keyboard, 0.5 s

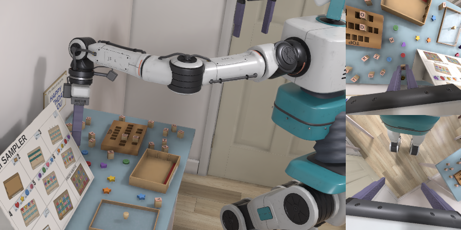R 340 522 1740, 0 100 0, -81 0 -59, 128. L -186 745 1250, -1 97 -22, 17 -22 -96, 16. Base. Camera 817, 5 45 89, 99 -12 0

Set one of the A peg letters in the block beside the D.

L> d81 r1 w65 i8 q46 j7 x16
